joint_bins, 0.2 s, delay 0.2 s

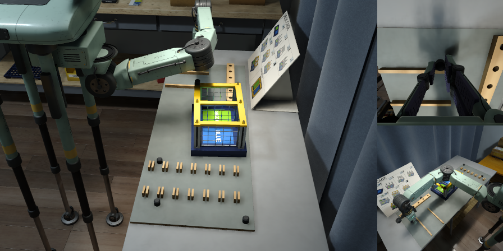R joints -4 102 -86 92 -78 93 7, 566 420 890, 0 0 -100, 100 0 0, 18. Torso joints 611. Base. Camera 636 -1171 1767, -6 78 -62, 100 8 0

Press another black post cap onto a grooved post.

148 132 136 136 133 133 117 17 128 128 128 128
